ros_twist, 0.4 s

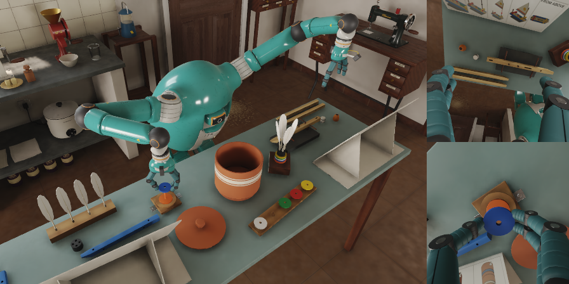R 309 -442 85, 0 -2 -100, 63 78 -2, 40, tips 0 -28 145, 12 28 146, -12 29 147. L 505 352 317, -1 0 -100, 0 -100 0, 126, tips 0 75 145, 12 -74 147, -12 -74 147. Base. Camera 1031 -908 1007, -54 54 -64, 71 71 0

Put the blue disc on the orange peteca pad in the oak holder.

right_twist: {linear: {x: 0.004, y: -0.006, z: -0.028}, angular: {x: 0.02, y: -0.03, z: 0.00}}
right_gripper: {position: 0.025}
right_thumb: {thumb_x: 0.000, thumb_y: 0.000, thumb_z: 0.000}
right_index: {index_x: 0.000, index_y: 0.000, index_z: 0.000}
right_middle: {middle_x: 0.000, middle_y: 0.000, middle_z: 0.000}
left_twist: {linear: {x: 0.000, y: 0.000, z: 0.000}, angular: {x: 0.00, y: 0.00, z: 0.00}}
left_gripper: {position: 0.126}
left_thumb: {thumb_x: 0.000, thumb_y: 0.000, thumb_z: 0.000}
left_index: {index_x: 0.000, index_y: 0.000, index_z: 0.000}
left_middle: {middle_x: 0.000, middle_y: 0.000, middle_z: 0.000}
cmd_vel: {linear: {x: 0.000, y: 0.000}, angular: {z: 0.000}}
